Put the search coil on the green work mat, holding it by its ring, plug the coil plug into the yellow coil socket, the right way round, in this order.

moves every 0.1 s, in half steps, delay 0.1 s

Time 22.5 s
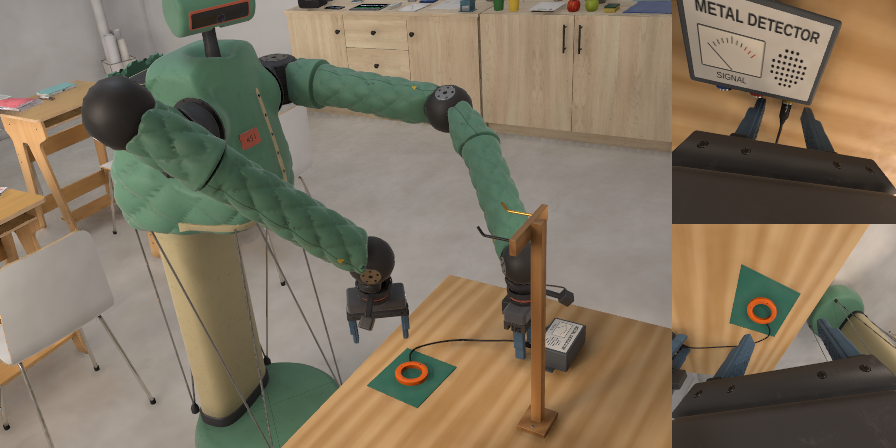C527 R499716543501597525400500501088e404577525 L575744561503600500441502419050e553644679

L485430515
L477410527
L472398538
L468396547
L470412544
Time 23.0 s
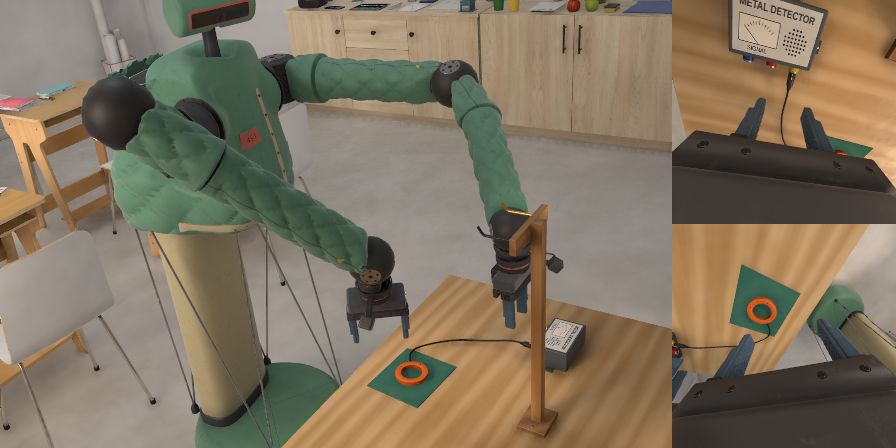C527 R499716544501597525400500501088e404576525 L569722569503600500441502419050e560628689

L474430535e508464519
L484460521e500486500
Le496504489
hold
hold
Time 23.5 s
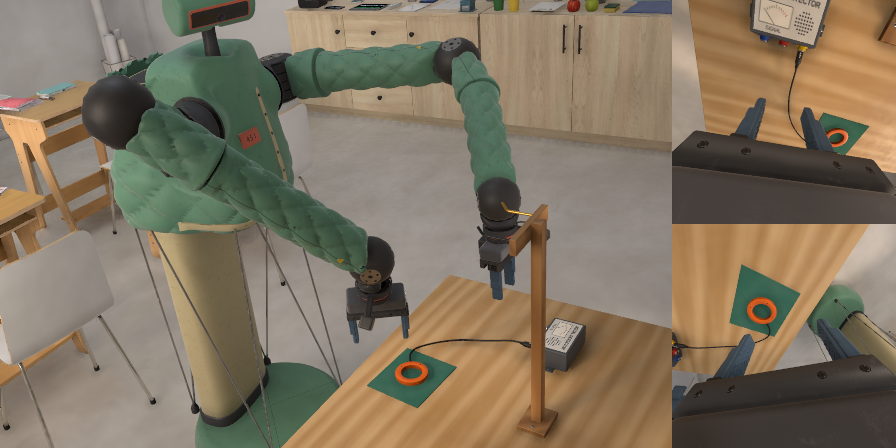C527 R499716543501597525400500501088e404576525 L567715572503600500441502419050e562620693

hold
hold
hold
L499494504
hold
